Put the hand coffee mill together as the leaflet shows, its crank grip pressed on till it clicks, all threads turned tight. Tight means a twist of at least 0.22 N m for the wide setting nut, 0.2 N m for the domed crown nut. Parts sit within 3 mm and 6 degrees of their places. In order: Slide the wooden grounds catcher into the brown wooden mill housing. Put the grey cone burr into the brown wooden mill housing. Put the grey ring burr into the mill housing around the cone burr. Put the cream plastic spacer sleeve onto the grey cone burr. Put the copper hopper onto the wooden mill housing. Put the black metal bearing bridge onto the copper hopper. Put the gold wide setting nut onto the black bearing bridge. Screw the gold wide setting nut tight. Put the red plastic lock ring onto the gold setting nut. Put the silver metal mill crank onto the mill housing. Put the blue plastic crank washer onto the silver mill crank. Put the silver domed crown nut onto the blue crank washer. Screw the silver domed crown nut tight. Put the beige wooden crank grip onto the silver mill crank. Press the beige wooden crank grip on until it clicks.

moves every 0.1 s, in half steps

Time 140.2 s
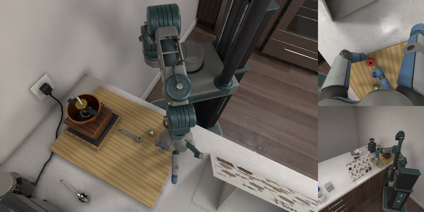C560 R517689314500600500400500503039t500471657i624500638m500529657r376500638e505601381

R499500502
hold
hold
Rt500504500m500496500
hold
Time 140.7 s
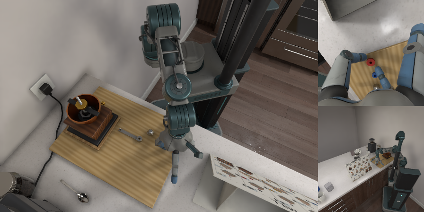C560 R517689314500600500400500503036t500473657i624500638m500528657r376500638e505601381

Rt500504500m500496500
Rt500504500m500496500
Rt500504500m500496500
Rt500504500m500496500
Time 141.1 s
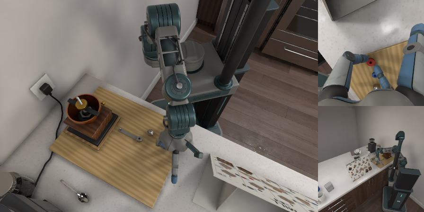C560 R517689314500600500400500503027t500477657i624500638m500523657r376500638e505601381

Rt500504500m500496500
Rt500504500m500496500
Rt500504500m500496500
Rt500504500m500496500
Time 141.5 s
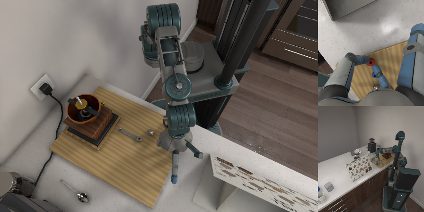C560 R517689314500600500400500503017t500483657i624500638m500518657r376500638e505601381

Rt500504500m500496500
Rt500504500m500495500
Rt500502499m500496498
Rt500504497i498500502m500493495r502500502
Ri496500503r504500503
Rt500505498i496500504m500492497r505500504
